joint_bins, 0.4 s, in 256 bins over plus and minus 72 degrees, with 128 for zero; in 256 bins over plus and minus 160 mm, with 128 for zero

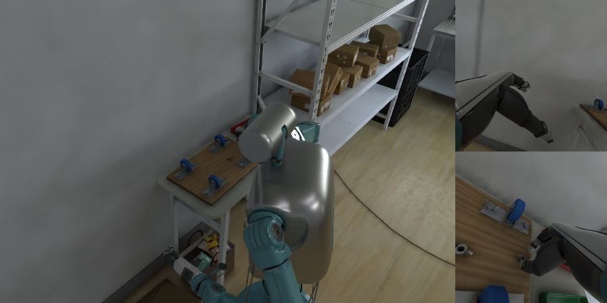R joints -35 56 38 100 39 -54 46, 332 -647 55, -1 0 -100, 68 -73 0, 13, tips 15 27 124, 16 66 125, 6 44 74. L joints -31 32 8 135 90 -21 -8, 361 183 162, 33 -82 -47, -91 -13 -40, 96, tips 15 12 123, 21 -106 124, 4 -106 125. Torso joints 265. Base. Camera 12 957 1316, 19 -76 -63, -97 -24 0

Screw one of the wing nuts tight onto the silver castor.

131 128 122 125 126 132 129 21 128 130 127 128 125 128 128 128 128 128 128 128 128 128 128 128 255 128 128 128 128 128 128 128 128 128 127 128 128 128
